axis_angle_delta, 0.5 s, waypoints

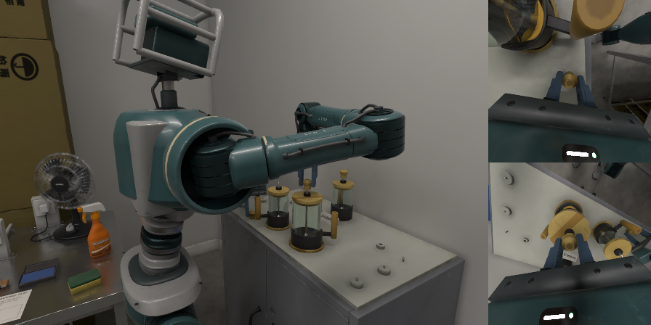R 416 -48 220, 1 0 -100, -61 79 0, 26. L 366 208 36, -4 -11 -99, -95 33 0, 26. Base. Camera -146 -695 487, 46 86 -23, 88 -48 -2

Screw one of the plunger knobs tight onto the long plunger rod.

right position: 0.0 0.0 -0.4; rotation: 0.00 0.00 -1.00 56.5; gripper: 0.0
left position: 0.0 0.0 0.0; rotation: -0.48 0.46 0.75 0.1; gripper: 0.0
base: 0.0 0.0 0.0
